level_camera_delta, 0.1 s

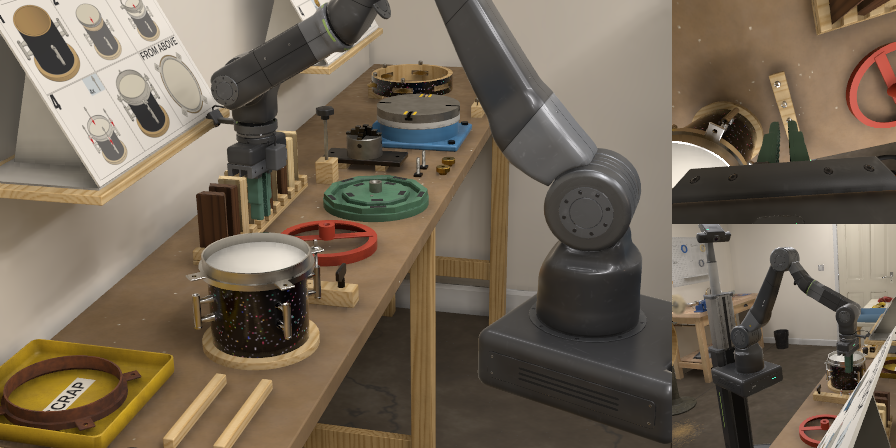R -143 625 1719, 0 100 -1, 46 1 89, 10. Base. Camera 1618, -1 36 93, 100 3 0

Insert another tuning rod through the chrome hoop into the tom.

R499533502501485501500 B500500500
